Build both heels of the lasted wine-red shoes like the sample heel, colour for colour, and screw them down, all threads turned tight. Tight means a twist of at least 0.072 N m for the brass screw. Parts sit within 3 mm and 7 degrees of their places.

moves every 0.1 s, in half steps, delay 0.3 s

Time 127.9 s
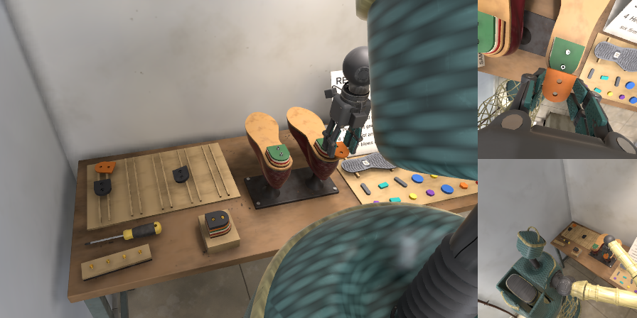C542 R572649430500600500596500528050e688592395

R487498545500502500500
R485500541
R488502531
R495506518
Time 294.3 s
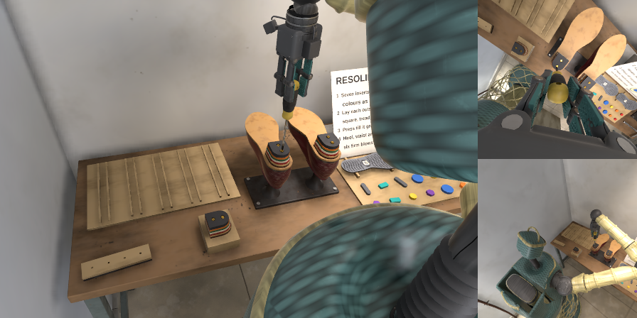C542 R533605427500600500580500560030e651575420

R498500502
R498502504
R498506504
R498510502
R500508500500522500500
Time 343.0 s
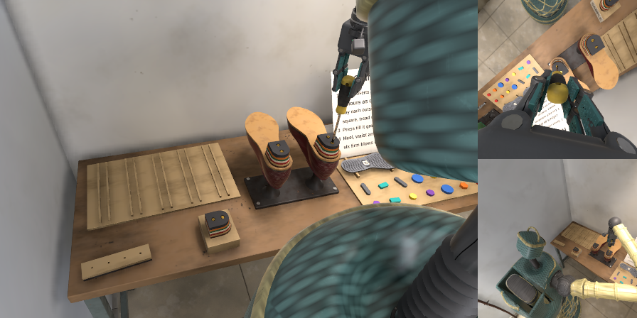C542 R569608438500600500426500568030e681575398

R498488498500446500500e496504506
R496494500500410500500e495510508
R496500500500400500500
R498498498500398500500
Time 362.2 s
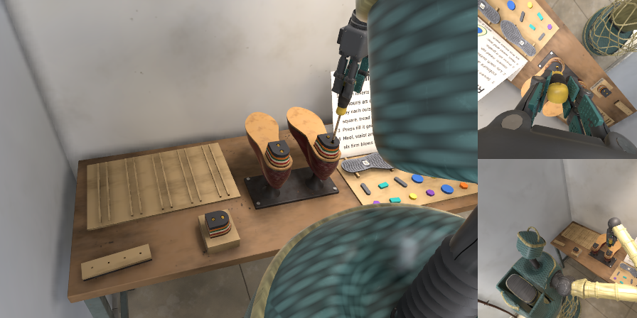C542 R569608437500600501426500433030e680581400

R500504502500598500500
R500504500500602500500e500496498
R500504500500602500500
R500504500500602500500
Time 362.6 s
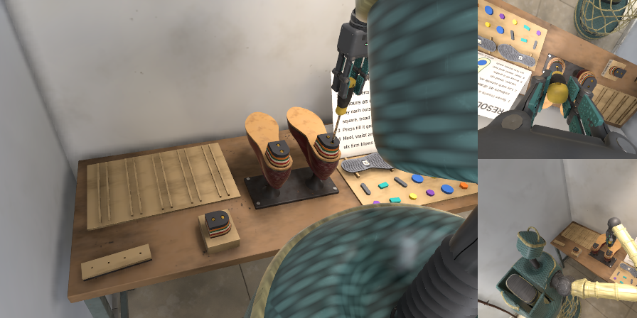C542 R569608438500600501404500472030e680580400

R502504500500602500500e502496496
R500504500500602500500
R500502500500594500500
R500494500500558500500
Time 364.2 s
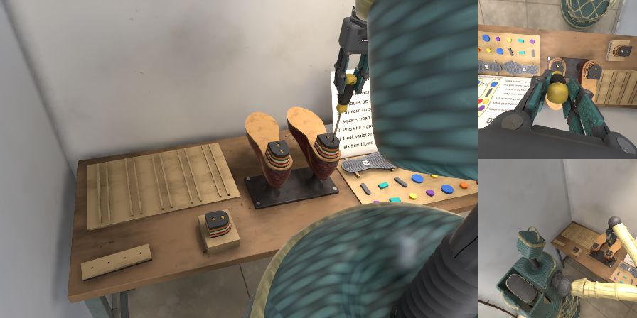C542 R569606438500600500401500485030e680579400

R500500496500398500500
R500500498500398500500
R500498498500398500500e498510504
R498498498500398500500
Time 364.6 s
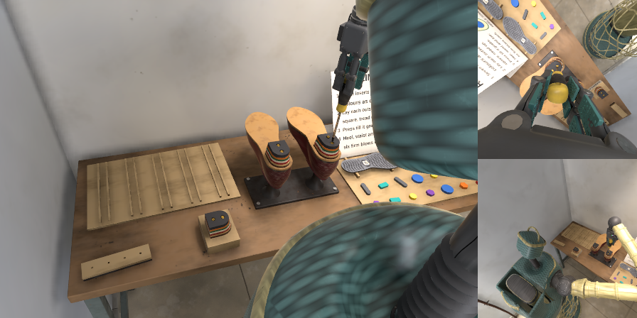C542 R569606438500600501440500420030e680581401

R498500500500398500500
R500498498500400500500e498508504
R500498498500398500500
R500500500500398500500
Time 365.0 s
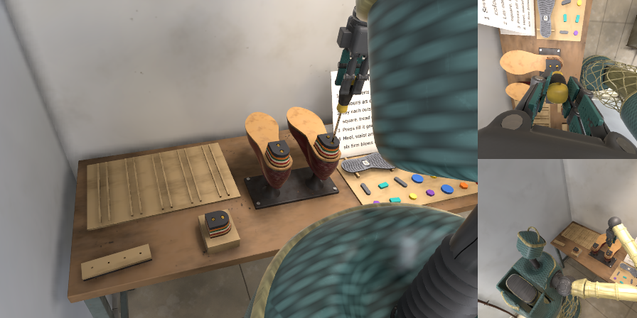C542 R569606437499600500514500401030e680583401

R500500500500400500500e500512504
R500500498500400500500
R500500500500398500500
R500498500500398500500
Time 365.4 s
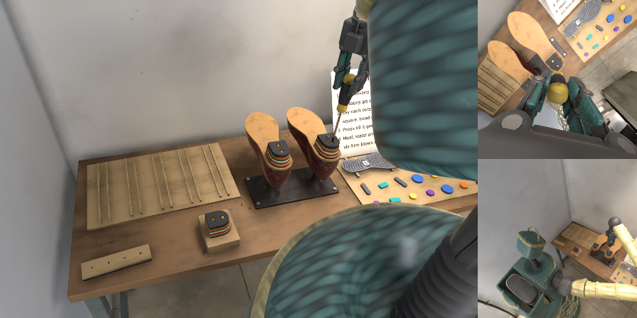C542 R570606437499600500580501440030e680584402

R498498500500402500500e496508506
R498498500500434500500
R498500500500474500500
hold
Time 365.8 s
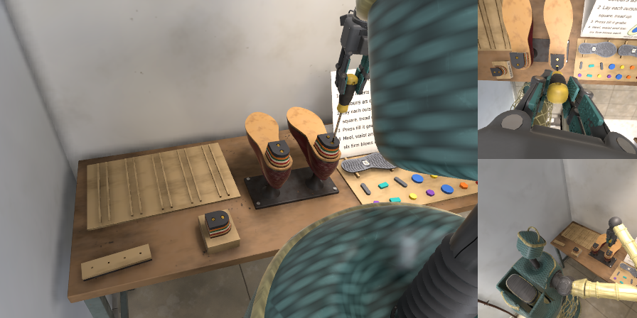C542 R570606438499600500599501513030e680586402

hold
hold
R498508500
R500516502500506500500
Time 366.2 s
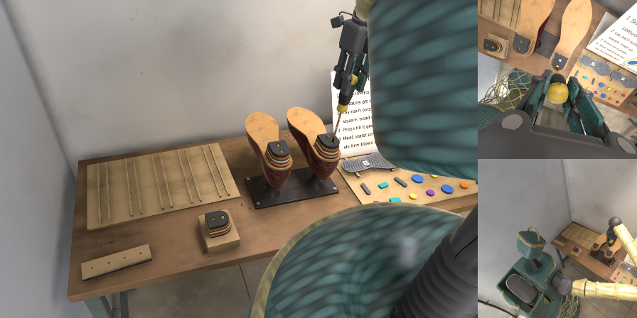C542 R570606438499600500591501541030e679587403

R500512500500540500500
R498504498500578500500
R498504498500596498500e500498500
R498504500500600500500
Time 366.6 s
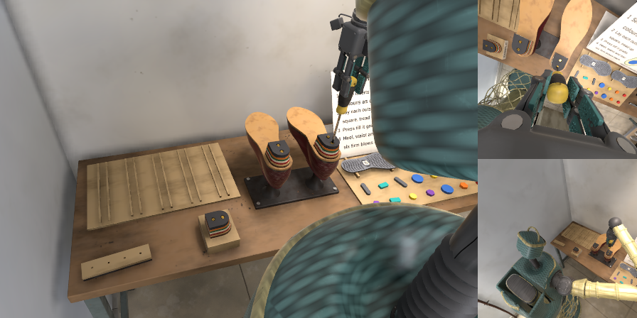C542 R570608438499600500592501539030e680587403

R500504500500598500500
R500504498500598500500
R498504498500600500500e500498498
R498504498500600498500
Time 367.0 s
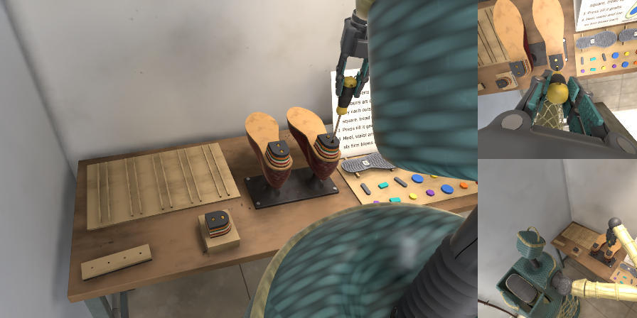C542 R570608438500600500597500474030e680586402

R498504500500598500500
R498504500500598500500e500496498
R498504500500600500500
R498504500500596498500
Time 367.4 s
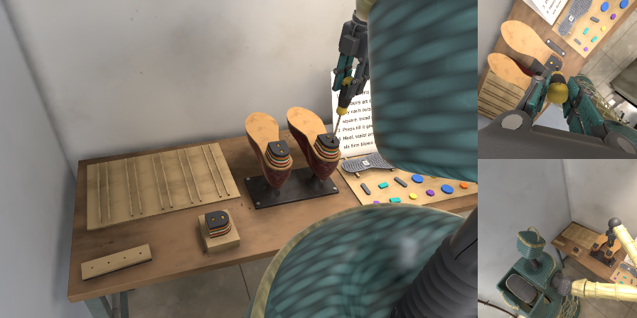C542 R570608438500600500552500415030e680585402

R498504500500578498500
R498504500500560500500e498500502
R498504500500552500500
R500504500500548500500
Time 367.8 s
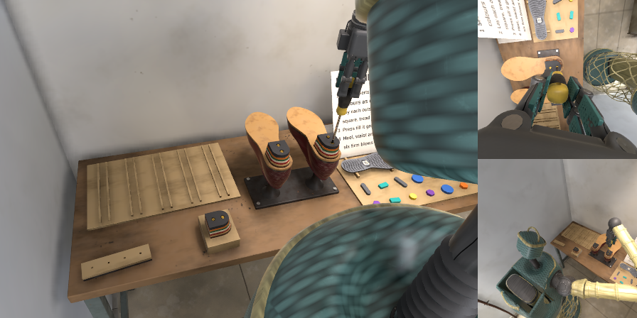C542 R569608437500600500481500402030e680583401

R500500500500482500500
hold
hold
hold
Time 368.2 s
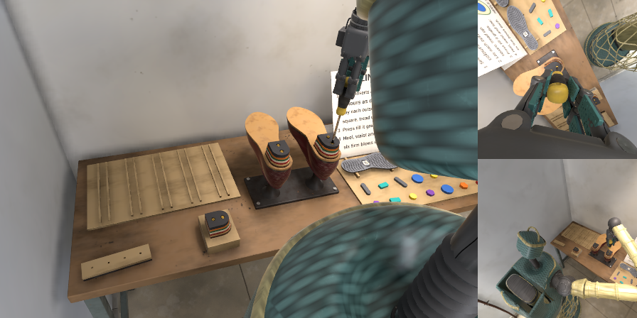C542 R569608437500600500443500418030e680582401

hold
R498502500500524500500
R498502500500544500500
R498502500500532500500
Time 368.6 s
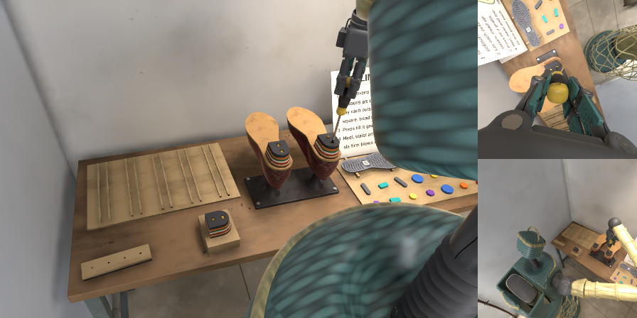C542 R569608438500600500457500410030e680582401

Re500506502
hold
hold
R500502498500496500500
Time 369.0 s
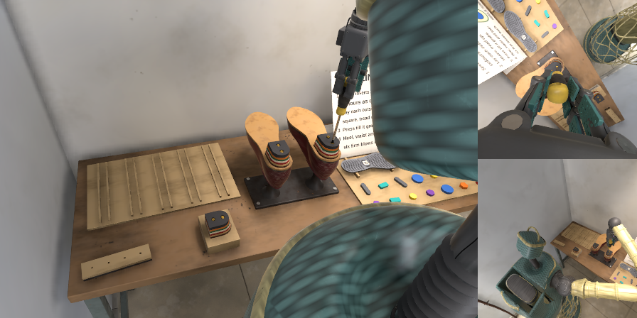C542 R569608438500600500439500421030e680581401

R498498498502492500500
R498492500
R498484500500496500500
R500482500500480500500
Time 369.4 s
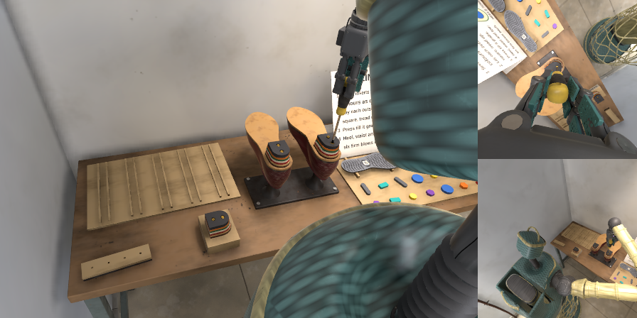C542 R569608437500600500441500419030e680582401

R500484498500458500500
R498488500500432500500
R498488504500410500500e493506508
R498490506500402500500e493512510
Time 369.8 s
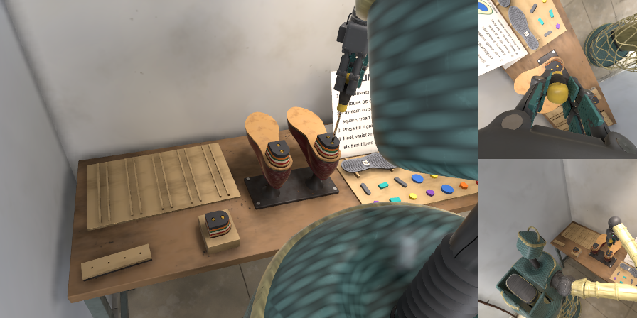C542 R569605438500600500451500413030e680581401

R497494508500400500500
R497494510500402500500
R495494512502404500500
R495498512502402500500e491508509
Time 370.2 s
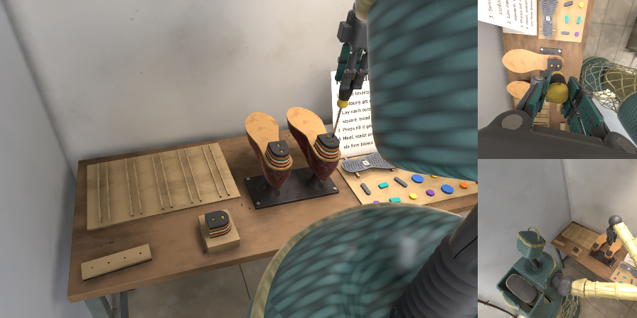C542 R569603439500600500517500401030e679582402

R495500512500402498500e491510511
R497502514500402500500e491508509
R495502512500400500500e495510508
R496504506500400500500e498510506
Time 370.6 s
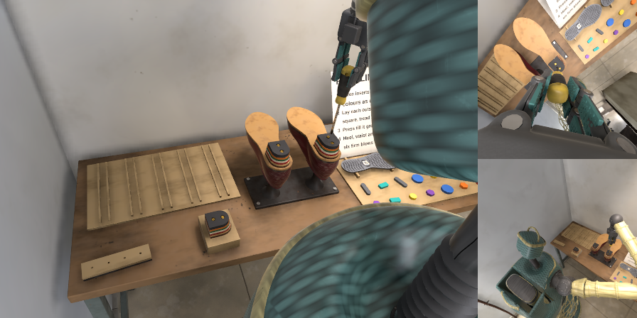C542 R569603441499600501579501439030e678583404

R498506504500400500500
R498508502500416500500
R498508500500442500500
R498506500500468500500
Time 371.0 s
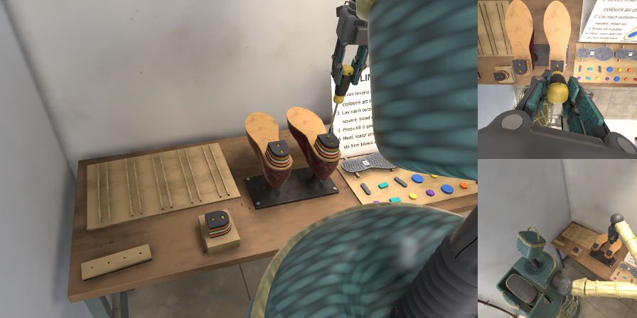C542 R568604444499600500599501511030e676585405

R498502500500488500500
hold
R500498498
hold
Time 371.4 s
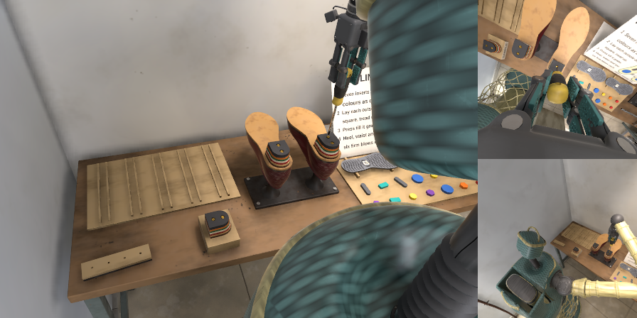C542 R568606444499600500588501547030e676586406

hold
hold
R498498498
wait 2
R498506500
R498512500500506500500e500510502
R500510500500542500500e502508500
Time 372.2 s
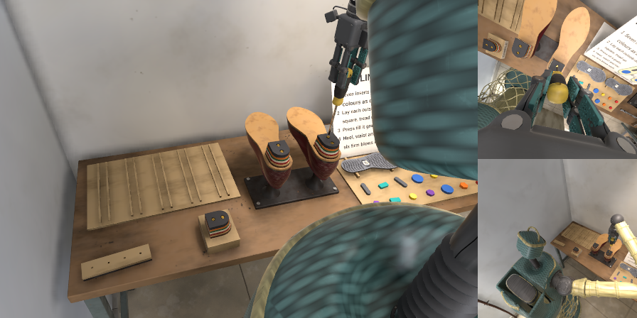C542 R568605444499600500588501548030e676586405

R500502498500582500500e502500498
R498500498502598500500
R498500498502600498500
R498498498500602500500
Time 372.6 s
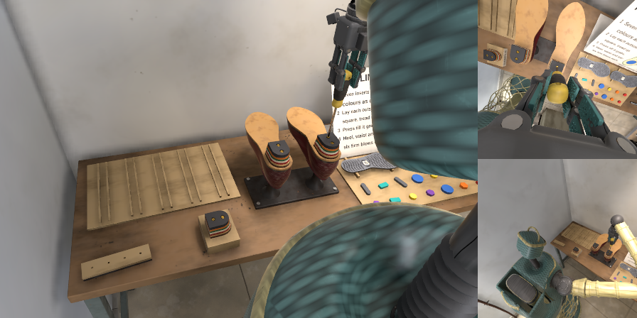C542 R568607444499600500596501526030e677587406

R500498498500602500500e500496498
R498500496502600500500
R498500498500600500500
R498500498500594500500e500494498
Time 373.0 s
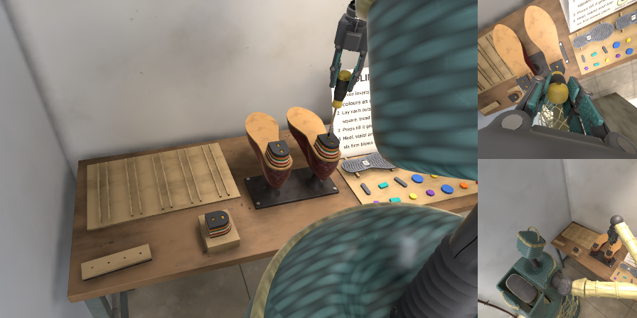C542 R568607444500600500587500451030e677584405

R498500498500568498500
R498500500500544498500
R498500500500534500500
R498500498500532500500
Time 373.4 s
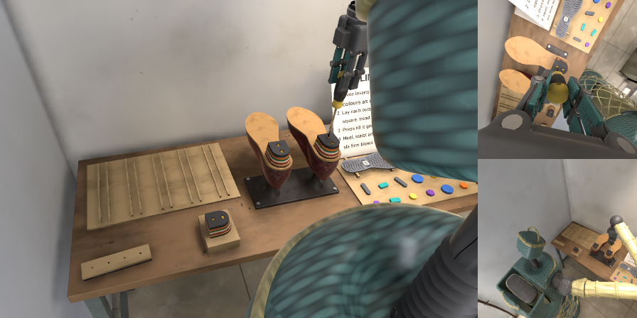C542 R568607443500600501534501406030e677583404

R498502498500532500500
R498502500500532500500
R498502500500548500500e498500502
R498502500500578500500
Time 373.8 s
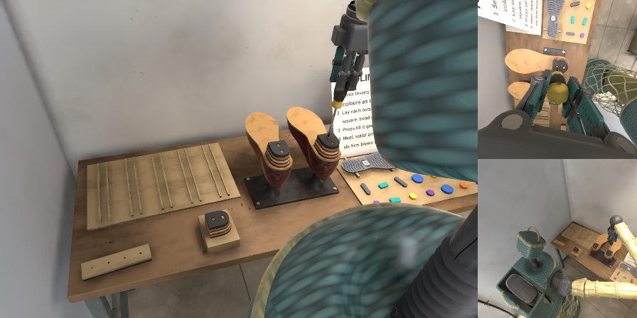C542 R568607443500600501508501400030e677582404

R498502500500596500500
R498502500500600500500e500496498
R498502500500600500500
R498502502500602500500
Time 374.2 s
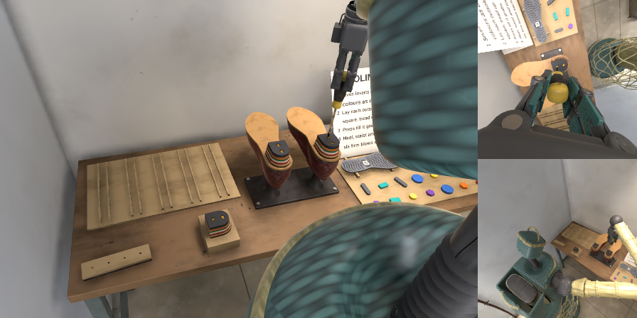C542 R568607444500600500461500408030e677581404

R498502500500602500500e500494498
R498502500500602498500
R500502502500600500500
R500502502500600500500e502494496
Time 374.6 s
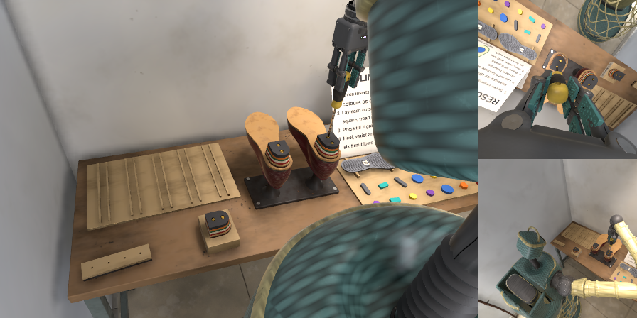C542 R567608444500600500408500462030e677579403

R502502500500602500500
R500502500500602498500e504496496
R500502498500602498500
R500498498500586498500
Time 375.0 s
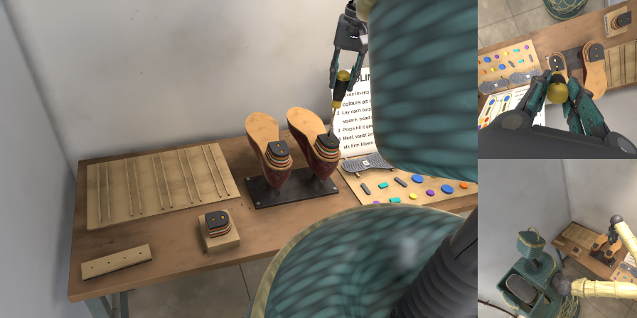C542 R567608444500600500407500537030e677578402

R500490498500544500500
R500484500500496500500
R498486500500446498500e496502506
R498494498500412498500e495510508
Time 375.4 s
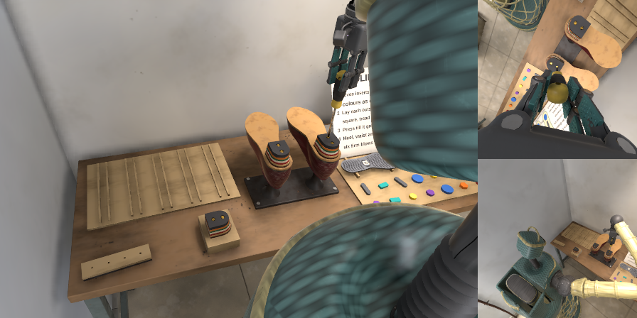C542 R567607444500600500451500587030e678576401

R498500498498400500500
R498500498498398500500
R498498498500400500500e498510506
R496498498500398500500
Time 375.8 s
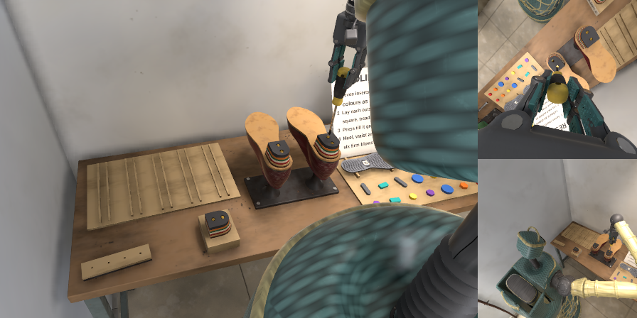C542 R567605444500600500417500556030e677576402

R498500498500400500500
R500498498500398500500e500510504
R500498498500398500500
R498500498500398500500e500512504
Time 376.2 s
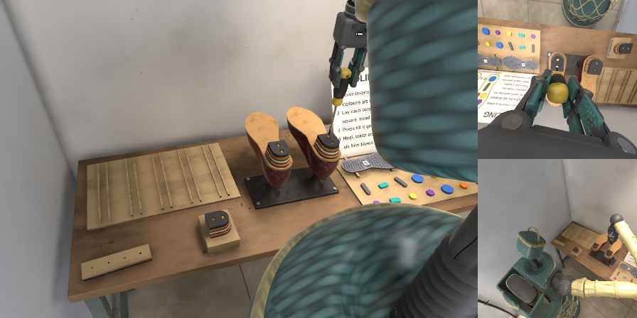C542 R567606444501600500402501482030e677578403

R498498498500400500500
R500500498500398500500
R500498498500398500500e500512504
R498498498500398500500
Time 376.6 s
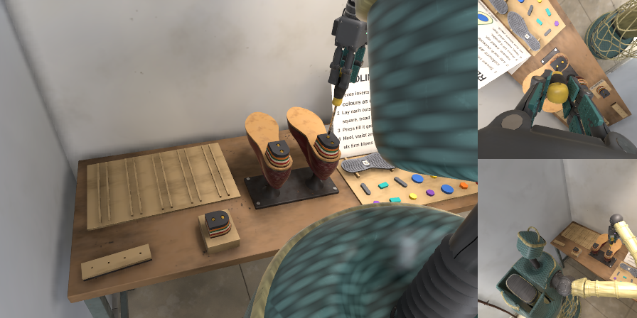C542 R567606444500600500443501418030e677580404

R498500498498400500500
R500500498500398500500e498510504
R500498498500398500500
R500498500500398500500
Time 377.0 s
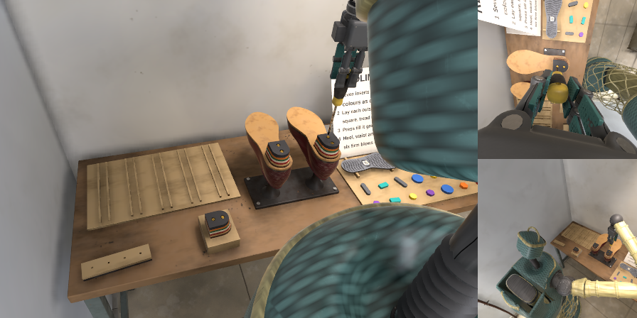C542 R567606444500600501517501401030e677582404

R500498500500398500500e500512504
R500498498500400500500
R500500500500398500500
R500500500500398500500
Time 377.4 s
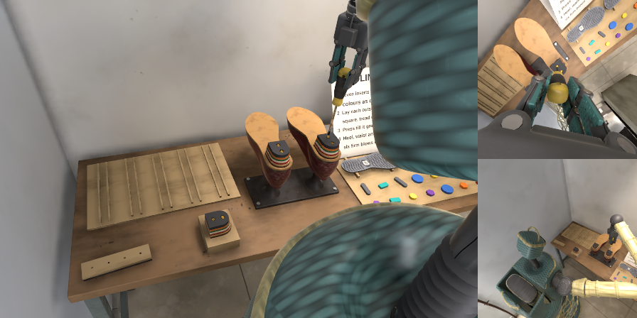C542 R568605444500600501581501442030e677584405

R498500500500400500500e496512506
R498498500500408500500
R498498500500446500500
R498498498500482500500
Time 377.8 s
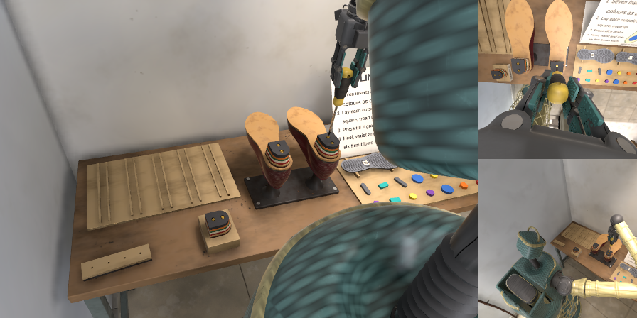C542 R568605444499600500599501515030e677585405

hold
hold
R500502502
R500504504
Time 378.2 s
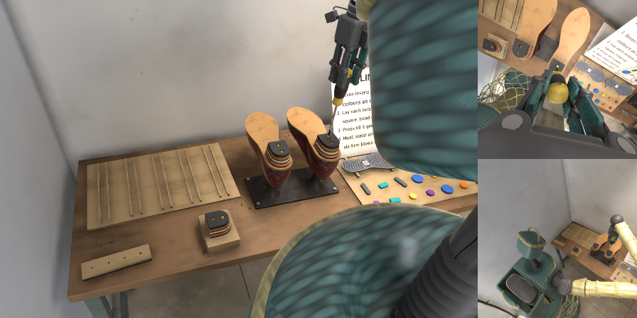C542 R568605444499600500588501548030e676587406

R500510502
R498512500500508500500
R498508498500544500500
R500502498500580500500e502500498
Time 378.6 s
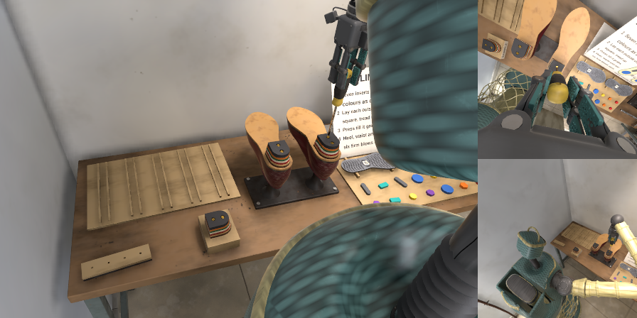C542 R568606444499600500588501548030e676587406

R500502498500598500500
R500502498500602500500
R500502498500602500500
R498502498500602500500e500494498
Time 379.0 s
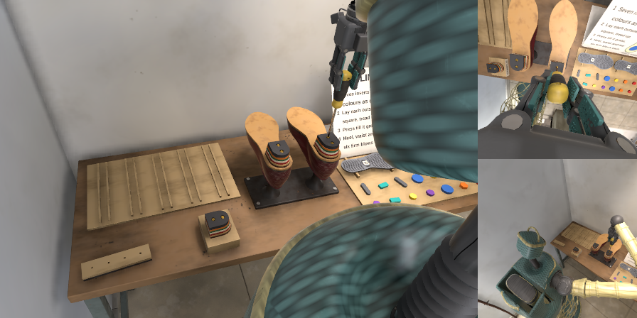C542 R568608444499600500600501508030e677587405

R498502498500602500500
R498502498500602500500e498496500
R498502498500602500500
R498502498500602500500
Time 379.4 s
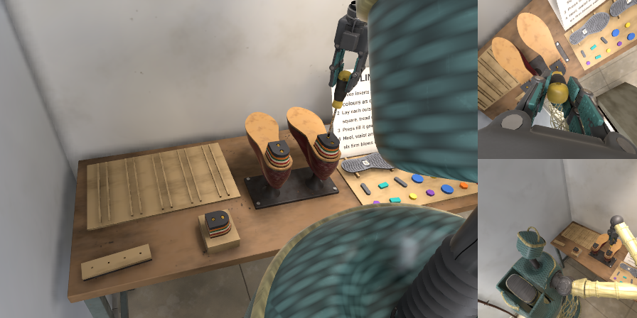C542 R568608444500600501576501436030e677585405

R496502498500602500500e500494498
R496502500500602498500
R496502500500602500500
R498502500500602500500e500494498
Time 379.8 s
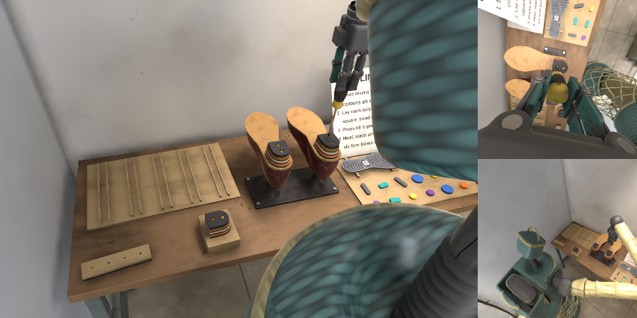C542 R568608443500600501509501400030e677583404

R498502500500602500500
R498502502500602500500
R498502502500600498500e500496500
R498502502502602498500
